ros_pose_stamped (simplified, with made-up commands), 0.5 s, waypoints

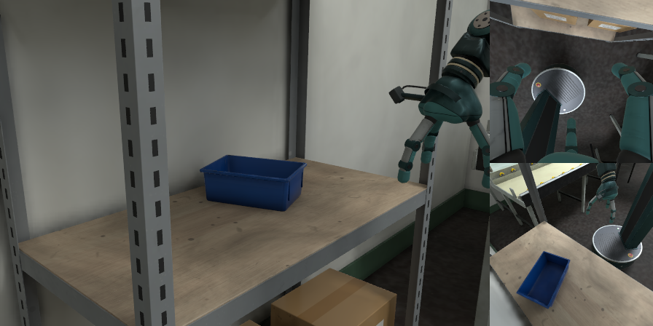R 316 228 157, 5 4 -100, 39 -92 -2, 140, tips 0 -78 153, 68 39 153, -68 39 153. Camera -471 597 389, 96 -4 -27, -4 -100 0
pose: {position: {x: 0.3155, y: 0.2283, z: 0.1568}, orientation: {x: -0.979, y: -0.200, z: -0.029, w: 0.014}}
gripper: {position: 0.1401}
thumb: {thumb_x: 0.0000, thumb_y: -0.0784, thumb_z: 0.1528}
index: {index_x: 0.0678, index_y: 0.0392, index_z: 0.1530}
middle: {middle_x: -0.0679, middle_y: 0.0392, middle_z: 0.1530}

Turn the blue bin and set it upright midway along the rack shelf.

pose: {position: {x: 0.4043, y: 0.2919, z: 0.1514}, orientation: {x: -0.988, y: -0.060, z: -0.140, w: 0.033}}
gripper: {position: 0.1057}
thumb: {thumb_x: 0.0000, thumb_y: -0.0639, thumb_z: 0.1529}
index: {index_x: 0.0503, index_y: 0.0292, index_z: 0.1529}
middle: {middle_x: -0.0501, middle_y: 0.0291, middle_z: 0.1529}
